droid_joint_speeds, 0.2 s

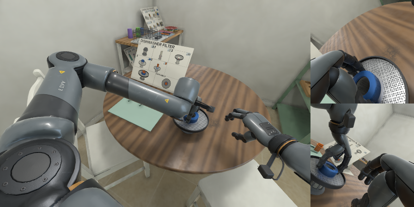R joints 61 80 -62 124 -140 16 -128, 529 -35 151, 43 42 -80, 57 57 60, 41, tips 17 18 123, 26 76 124, 6 76 124, -13 40 67. L joints 79 71 -87 127 48 -66 85, 563 125 94, 0 1 -100, -100 0 0, 59, tips 16 -8 124, 27 -83 125, 6 -84 124, -13 -41 58. Torso joints 524. Base. Head 32 41. Camera 119 45 526, 64 40 -65, 53 -85 0

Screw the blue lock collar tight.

[0.55, -0.12, -0.87, -0.41, 0.14, -1.00, -0.27, 0.57, 0.000, 0.000, 0.000, 0.000, 0.000, 0.000, 0.000, 0.000, 0.000, 0.000, 0.000, 0.000, -0.02, 0.33, -0.02, -0.11, 0.66, 1.27, -2.07, 0.54, 0.000, 0.000, 0.000, 0.000, 0.000, 0.000, 0.000, 0.000, 0.000, 0.000, -0.004, -0.005, 0.008, 0.000, 0.000, 0.00, 0.00, 0.00]
